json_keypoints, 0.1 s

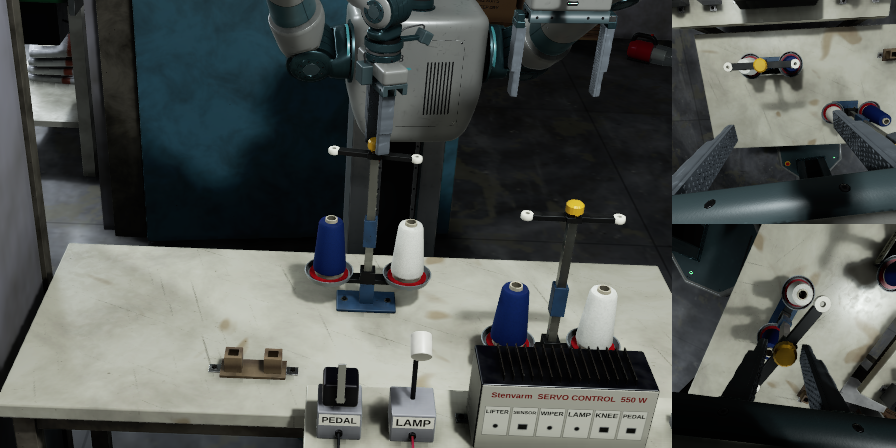R 496 -141 363, 0 0 -100, 97 25 0, 44. L 656 124 538, 0 0 -100, 0 -100 0, 128. Base. Camera 2170 -398 1169, -86 10 -50, 9 100 4
{"right": {"points": [495.8, -140.9, 482.8, 464.7, -149.4, 362.8, 526.6, -133.1, 362.7]}, "left": {"points": [656.3, 124.5, 658.2, 656.2, 50.5, 538.2, 656.1, 198.5, 538.2]}, "base": [0.0, 0.0, 0.000]}

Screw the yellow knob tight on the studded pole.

{"right": {"points": [497.8, -143.2, 481.8, 475.5, -166.7, 361.9, 519.8, -120.5, 361.7]}, "left": {"points": [657.6, 122.7, 657.6, 657.3, 49.0, 537.4, 657.3, 197.0, 537.7]}}
